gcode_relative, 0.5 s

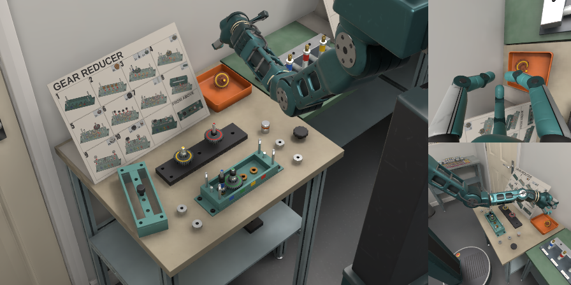R 740 -128 198, 66 -13 -74, -66 38 -65, 22, tips 0 -19 152, 17 10 153, -16 10 152. Base. Camera -499 666 1243, 61 -36 -71, -52 -85 -1

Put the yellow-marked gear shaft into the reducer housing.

G91 G1 X-54.3 Y48.6 Z-0.2 A2.2 B8.5 C-0.1 S20.6
M100 (index) -1.0 0.2 0.0
